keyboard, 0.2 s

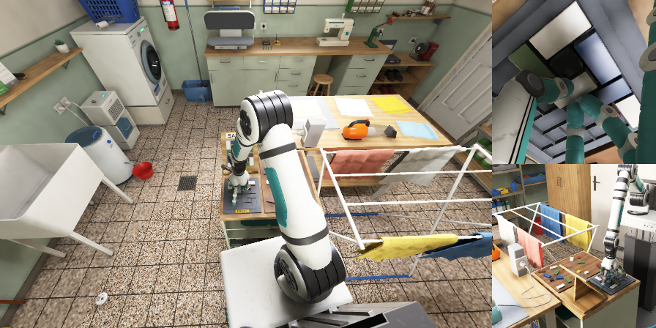R -34 848 519, 1 100 0, 100 -1 4, 12, tips 0 -14 145, 99 -32 140, 7 12 145, -7 12 145, -95 -31 142. Base. Camera 885, 0 78 63, 100 0 0

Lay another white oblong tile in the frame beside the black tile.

> d4 r10 s1 q1 z22 thumb 0 -9 3 index 5 -2 -5 middle 4 7 2 ring -4 7 2 little -8 -3 -6
